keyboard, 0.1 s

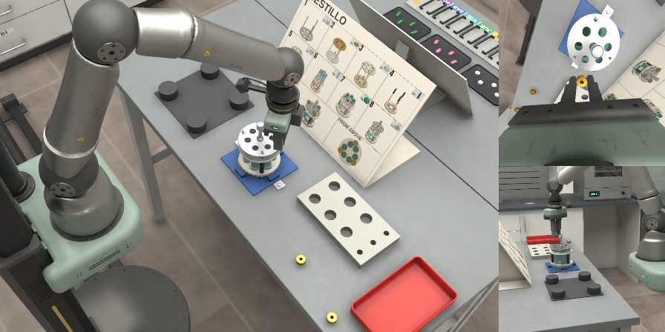R 67 1007 801, 1 100 -1, 28 0 96, 21. Base. Camera 2004, 0 81 59, 100 0 0

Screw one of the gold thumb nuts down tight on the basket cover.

> a3 f1 w19 q8 x6
